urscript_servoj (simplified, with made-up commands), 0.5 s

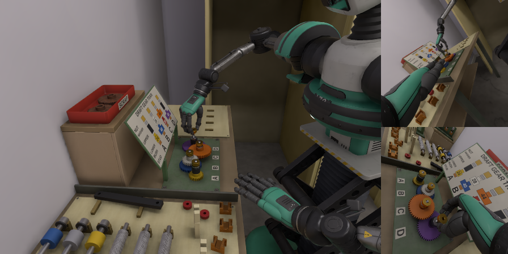R joints 65 94 -75 124 82 -36 -1, 423 -304 96, 1 1 -100, 84 54 1, 22, tips 15 27 125, 24 63 125, 7 64 126, -10 41 64, -21 40 58. L joints 88 82 -125 131 -6 12 57, 318 108 50, 15 -44 -88, -31 83 -47, 30, tips 55 -104 74, 27 -144 97, 4 -153 102, -17 -145 98, -40 -122 85. Torso joints 235. Base. Camera 578 510 547, -15 -87 -47, -98 19 -3
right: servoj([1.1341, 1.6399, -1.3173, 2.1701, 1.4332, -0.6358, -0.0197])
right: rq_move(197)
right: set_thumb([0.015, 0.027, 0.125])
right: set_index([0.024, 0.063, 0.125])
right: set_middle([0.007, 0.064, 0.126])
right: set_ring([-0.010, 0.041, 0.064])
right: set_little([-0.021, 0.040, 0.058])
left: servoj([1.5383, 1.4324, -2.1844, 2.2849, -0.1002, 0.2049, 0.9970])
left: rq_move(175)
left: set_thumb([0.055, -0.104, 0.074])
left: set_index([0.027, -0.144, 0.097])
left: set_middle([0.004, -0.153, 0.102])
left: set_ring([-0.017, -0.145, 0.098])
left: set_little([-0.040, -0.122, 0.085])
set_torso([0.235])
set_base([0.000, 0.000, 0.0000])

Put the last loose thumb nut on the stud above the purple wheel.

right: servoj([1.1123, 1.6221, -1.3335, 2.1517, 1.4040, -0.6058, -0.0134])
right: rq_move(236)
right: set_thumb([0.015, 0.030, 0.124])
right: set_middle([0.006, 0.060, 0.125])
right: set_little([-0.021, 0.040, 0.057])
left: set_thumb([0.056, -0.104, 0.074])
left: set_index([0.027, -0.143, 0.097])
set_base([0.000, 0.000, 0.0002])
